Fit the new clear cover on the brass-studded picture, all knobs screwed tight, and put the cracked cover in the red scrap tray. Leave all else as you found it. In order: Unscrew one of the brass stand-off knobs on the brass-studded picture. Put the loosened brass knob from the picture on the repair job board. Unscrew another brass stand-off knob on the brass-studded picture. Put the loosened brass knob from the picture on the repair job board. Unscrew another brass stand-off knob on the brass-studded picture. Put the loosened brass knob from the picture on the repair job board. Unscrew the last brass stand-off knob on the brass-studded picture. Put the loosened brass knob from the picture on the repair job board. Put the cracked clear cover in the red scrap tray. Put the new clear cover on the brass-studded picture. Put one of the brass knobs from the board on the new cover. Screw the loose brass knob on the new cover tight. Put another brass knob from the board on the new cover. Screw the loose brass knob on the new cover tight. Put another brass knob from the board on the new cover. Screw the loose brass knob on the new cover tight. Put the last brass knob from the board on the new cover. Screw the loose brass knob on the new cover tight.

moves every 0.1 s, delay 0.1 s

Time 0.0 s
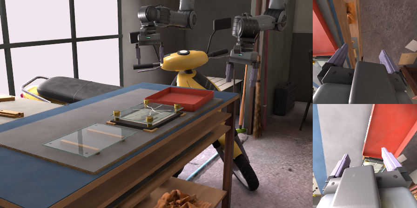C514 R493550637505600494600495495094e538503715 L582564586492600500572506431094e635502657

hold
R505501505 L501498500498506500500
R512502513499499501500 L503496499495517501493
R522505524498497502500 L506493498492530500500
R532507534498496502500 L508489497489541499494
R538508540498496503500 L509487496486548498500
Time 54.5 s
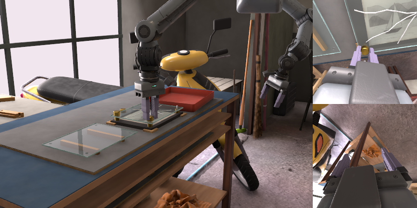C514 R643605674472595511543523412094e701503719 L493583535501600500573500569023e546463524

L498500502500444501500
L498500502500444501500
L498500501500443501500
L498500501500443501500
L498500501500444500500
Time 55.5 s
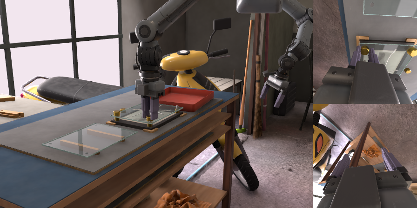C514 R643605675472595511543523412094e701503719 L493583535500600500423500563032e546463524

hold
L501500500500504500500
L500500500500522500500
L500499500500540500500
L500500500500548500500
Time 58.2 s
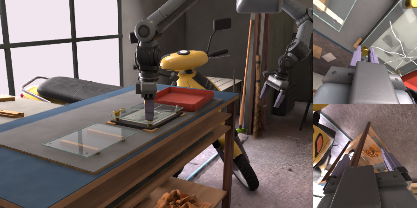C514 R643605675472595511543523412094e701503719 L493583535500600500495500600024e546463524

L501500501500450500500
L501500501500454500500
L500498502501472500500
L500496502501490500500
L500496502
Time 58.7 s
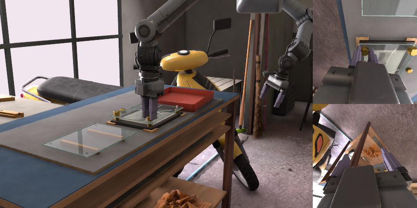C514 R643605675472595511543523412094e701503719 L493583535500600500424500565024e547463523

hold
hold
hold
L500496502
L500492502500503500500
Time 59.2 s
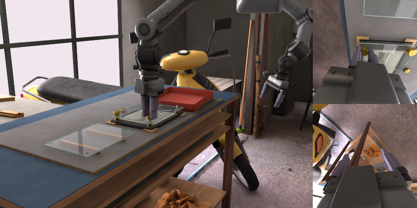C514 R643605674472595511543523412094e701503719 L493582535500600500422500563024e547462523

L497489503500512500500
L494489506500523500500
L486493516500537500500
L478498527500548500500
L474500532500553500500e486530511
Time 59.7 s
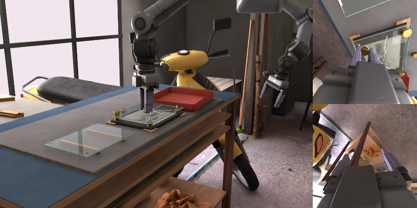C514 R643605674472595511543523412094e701503719 L488577541500600500458500591024e546462524

L473500532500555500500e481528515
L472500532499556500500
L474501532499556500500
L474500532500556500500
L474500532500556500500
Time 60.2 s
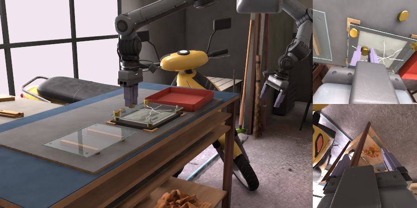C514 R643605675472595512543523413094e701503719 L474577559500600500558500581024e537477532

L473500532500556500500
L474500532500556500500
L475503530500556500500
L478508526500555500500
L487520516500554501500
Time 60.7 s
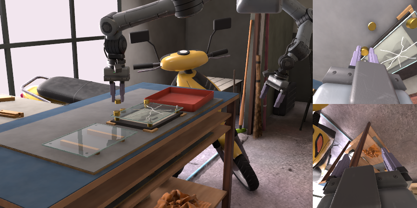C514 R643605675472595511543523412094e701503719 L460578576501600500599499488024e524485547

L496530505500550501500
L501528499500539500500
L500519499500526500500
L499511500500514501500
L500506500500504501514
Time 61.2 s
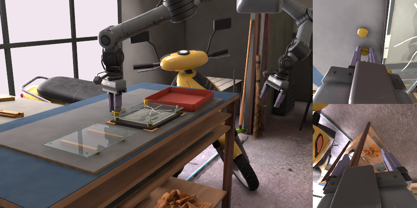C514 R643605675472595511543523412094e701503719 L458591579500600500566499425024e519489556

L501502500500500500500
hold
hold
hold
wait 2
L500493500500510500500
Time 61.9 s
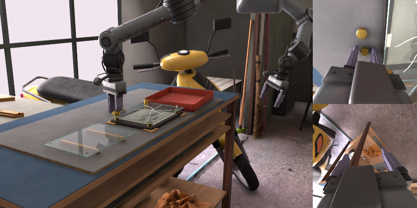C514 R643605675472595511543523412094e701503719 L458591579500600500565500424038e519489556

L500485500500521500500
L499476499500533500500
L500471497500543500500
L502476490500548500500
L504485480500550499500
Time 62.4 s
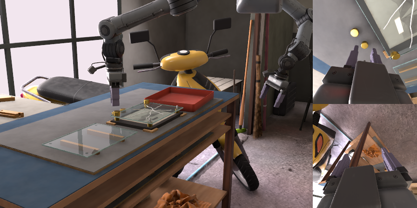C514 R643605675472595511543523412094e701503719 L458580578499600500512500401038e519483552

L506493471500551499500
L506498467501551500500e509485484
L507500465500551500500
L507501465500551500500
L505506472500549500500
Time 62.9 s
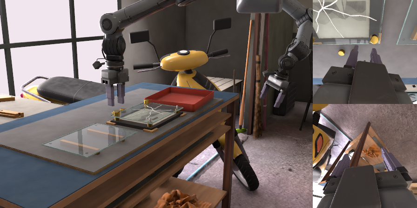C514 R643605675472595511543523412094e701503719 L461578561500600500425500434038e523475544

L503511480500545500500
L502513490500534500500
L501512497500522500500
L500508500500512500500
hold
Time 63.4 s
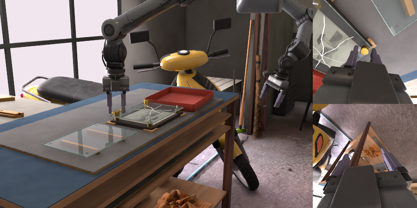C514 R643605675472595511543523412094e701503719 L462583554500600500400500493038e524475542

hold
hold
L500500500500499500462
hold
L500500500500500500500
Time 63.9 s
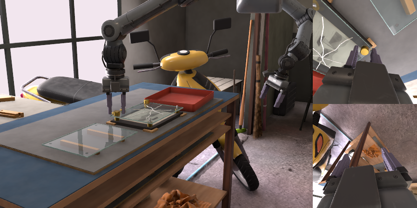C514 R643605675472595511543523412094e701503719 L462584554500600500400500494038e524475543

hold
hold
hold
hold
hold
L500500500500487500500
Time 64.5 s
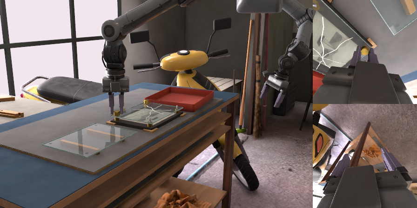C514 R643605675472595511543523412094e701503719 L462584554500600500400500494024e524475543

L500500500500463500500
L500500500500447500500
L500500500500442500500
L500500500500442500500
L500500500500442500500
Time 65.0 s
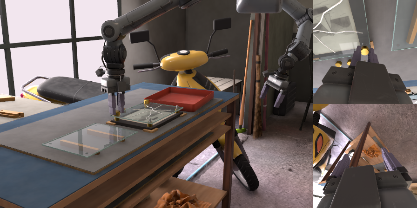C514 R643605675472595511543523412094e701503719 L462584554500600500428500430024e525477543

L500500500500441500500
L500500500500441500500
L501500500500442500500
L501500501500442500500
L500500501500442500500
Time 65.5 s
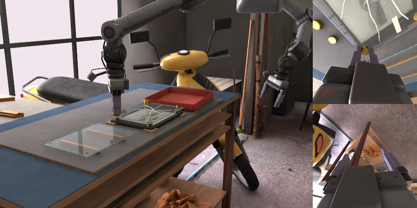C514 R643605675472595511543523412094e701503719 L462584554500600500531500405024e526480542

L500500501500442500500
L500500501500442500500e501502500
L500500501500442500500
L500500501500442500500
L500500501500442500500
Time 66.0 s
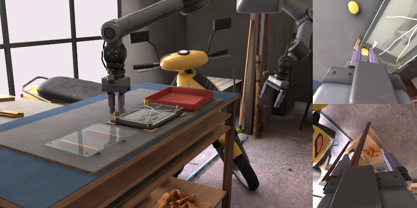C514 R643605674472595511543523412094e701503719 L462584553500600500599500486024e527483542

L500500501500442500500
L500500501500441500500
L500500501500441500500
L499500501500442500500
L499500501500442500500
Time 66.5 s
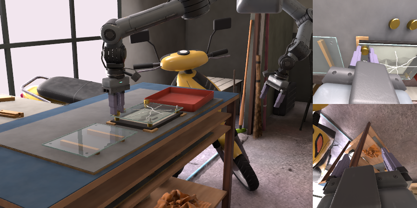C514 R643605675472595511543523412094e701503719 L462584553500600500555500583024e529486543

L499500501500442501500
L499500500500442501500
L499500500500442500500
L499500500500441500500
L499500500500442500500
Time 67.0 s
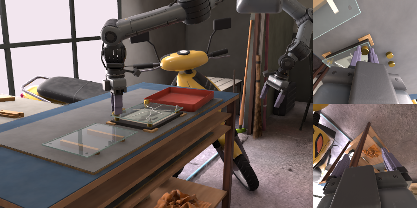C514 R643605675473595511543523412094e701503719 L462584554500600500450500587024e530491544

L499500500500455500510e501502501
L500500500500479500508
L500500500500495500500
hold
hold
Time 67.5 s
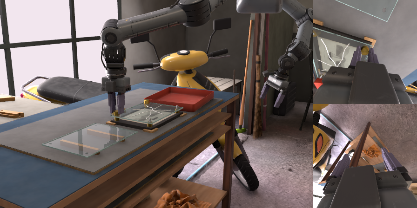C514 R643605675472595511543523412094e701503719 L462584554500600500408500540024e531492544

hold
L500500500500513500500
L500500500500537500500
L500499500500553500500
L500500499500558500500
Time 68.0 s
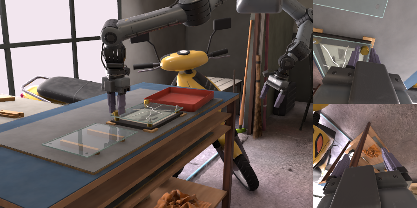C514 R643605675472595511543523412094e701503719 L462584554500600500422500562032e530491544

L499500500500558500500
L500500500500558500500
L500500500500558500500
L500500500500558500500
L500500500500559500500
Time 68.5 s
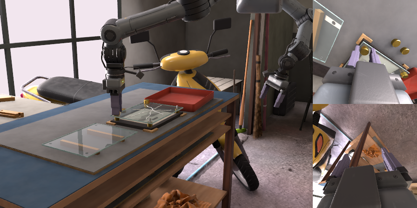C514 R643605675472595511543523412094e701503719 L462584554500600500521500598032e529488543

L500500500500559500500
L500499500500558500500
L500500500500558500500
L500500500500558500500
L500500500500558500500
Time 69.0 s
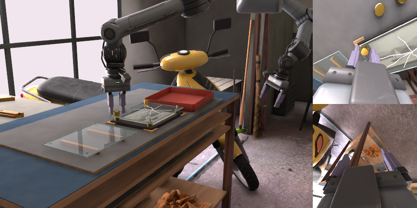C514 R643605675472595511543523412094e701503719 L462583554500600500597500523032e528484542

L500500500500558500500
L500500500500558500500
L500500500500558500500
L500500500500558500500
L500500499500559500500
